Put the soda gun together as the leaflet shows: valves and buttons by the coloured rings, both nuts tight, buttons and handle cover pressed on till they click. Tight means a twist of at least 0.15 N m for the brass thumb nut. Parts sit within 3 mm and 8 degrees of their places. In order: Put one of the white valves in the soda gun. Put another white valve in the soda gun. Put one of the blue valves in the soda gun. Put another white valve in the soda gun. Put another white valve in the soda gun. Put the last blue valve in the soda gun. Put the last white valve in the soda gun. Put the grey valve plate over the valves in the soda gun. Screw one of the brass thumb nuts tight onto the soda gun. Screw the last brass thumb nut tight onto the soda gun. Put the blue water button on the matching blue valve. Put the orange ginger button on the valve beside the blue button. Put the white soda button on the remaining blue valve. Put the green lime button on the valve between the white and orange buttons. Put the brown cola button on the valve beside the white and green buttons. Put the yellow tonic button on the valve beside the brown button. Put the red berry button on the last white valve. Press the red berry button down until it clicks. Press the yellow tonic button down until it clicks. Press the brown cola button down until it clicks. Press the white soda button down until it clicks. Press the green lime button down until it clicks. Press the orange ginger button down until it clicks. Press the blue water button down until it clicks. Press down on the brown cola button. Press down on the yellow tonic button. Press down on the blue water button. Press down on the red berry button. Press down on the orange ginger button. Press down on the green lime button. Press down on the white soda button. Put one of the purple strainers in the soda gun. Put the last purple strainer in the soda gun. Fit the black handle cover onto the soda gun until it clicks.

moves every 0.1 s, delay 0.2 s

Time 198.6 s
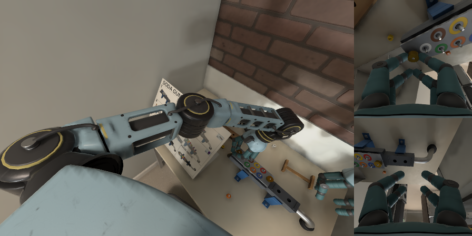C553 R614612258475594477569500427033t519476631i519525631m481524631r481476631e619557195 L566632304466594498506500400017t518517630i519484631m481494628r481507627e508565301

L502499507501571500500t500490497i500513495m500505498r500495498
L503499506501571500500t500489496m500505497
L504499505500571500500i500514494
L504499504500571501500
L505499503500568501500r500495497
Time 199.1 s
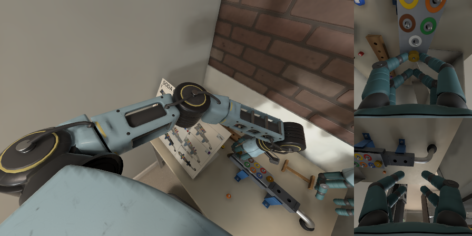C553 R614612258475594477568500427033t519476631i519525631m481524631r481476631e619557195 L567632307479594527422501437017t519518630i519485631m481494628r481506628e506561305

L505499502500564500500
L504499500500555500500
L503499500500545500500
L501499500500529500500
L500499500
